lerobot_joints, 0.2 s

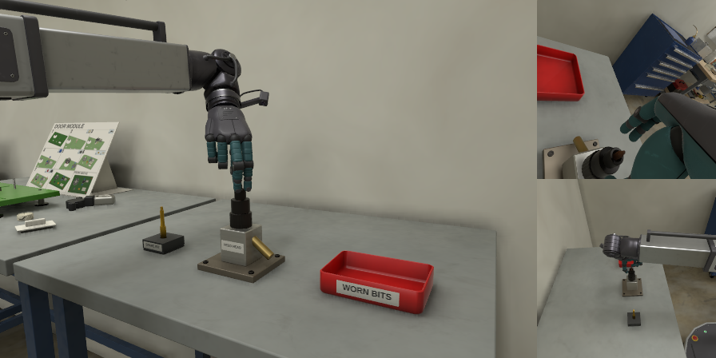R joints 9 92 213 -32 -113 119, 666 -195 158, 0 -1 -100, -71 -71 1, 53, tips 15 14 122, 24 82 123, 6 81 123, -8 31 78, -18 32 70. Torso joints 691. Base. Camera 133 -586 264, 84 52 -16, 52 -85 -2
{"j1.pos": 8.7, "j2.pos": 92.2, "j3.pos": 212.6, "j4.pos": -32.2, "j5.pos": -112.7, "j6.pos": 119.3, "grip.pos": 57, "thumb_x.pos": 15.4, "thumb_y.pos": 14.1, "thumb_z.pos": 122.2, "index_x.pos": 23.6, "index_y.pos": 82.3, "index_z.pos": 123.0, "middle_x.pos": 6.3, "middle_y.pos": 81.1, "middle_z.pos": 123.0, "ring_x.pos": -8.3, "ring_y.pos": 31.2, "ring_z.pos": 78.1, "little_x.pos": -18.0, "little_y.pos": 32.0, "little_z.pos": 70.3, "t1.pos": 690.9, "forward.pos": 0.0, "left.pos": 0.0, "turn_left.pos": 0.0}

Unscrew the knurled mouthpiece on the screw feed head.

{"j1.pos": 9.5, "j2.pos": 89.3, "j3.pos": 226.2, "j4.pos": -28.6, "j5.pos": -114.0, "j6.pos": 127.5, "grip.pos": 57, "thumb_x.pos": 14.4, "thumb_y.pos": 14.1, "thumb_z.pos": 122.2, "index_x.pos": 23.6, "index_y.pos": 81.3, "index_z.pos": 123.0, "middle_x.pos": 6.3, "middle_y.pos": 79.1, "middle_z.pos": 123.0, "ring_x.pos": -8.3, "ring_y.pos": 31.1, "ring_z.pos": 77.8, "little_x.pos": -18.3, "little_y.pos": 32.2, "little_z.pos": 70.6, "t1.pos": 691.0, "forward.pos": -0.1, "left.pos": 0.0, "turn_left.pos": 0.0}
